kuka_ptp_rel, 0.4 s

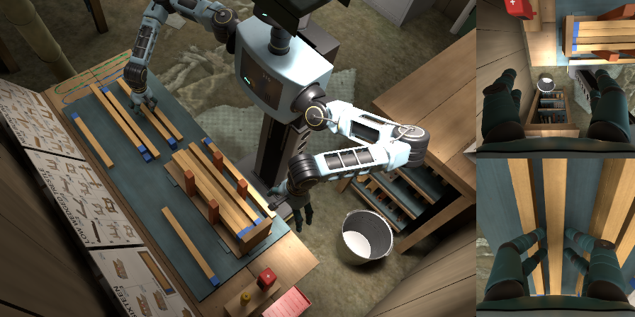R joints 75 81 -104 111 77 -65 33, 380 -377 73, 0 0 -100, 100 0 0, 27, tips 19 -21 131, 19 22 131, -19 21 131, -19 -22 131. L joints 27 115 -10 123 -62 93 -68, 332 380 372, 0 0 -100, -5 -100 0, 112, tips 19 66 131, 19 -66 131, -19 -66 131, -19 66 131. Torso joints 805. Base. Camera 764 591 1414, -35 -35 -87, -77 64 5

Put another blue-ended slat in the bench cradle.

R: GRIP(3.9)
R: SET_thumb({thumb_x 0.0, thumb_y 11.4, thumb_z -4.6})
R: SET_index({index_x 0.0, index_y -17.4, index_z -6.7})
R: SET_middle({middle_x 0.0, middle_y -17.8, middle_z -7.4})
R: SET_ring({ring_x 0.0, ring_y 17.6, ring_z -6.7})
L: PTP_REL {A1 0.08, A2 0.01, A3 -0.08, A4 0.02, A5 0.01, A6 0.00, A7 -0.02}
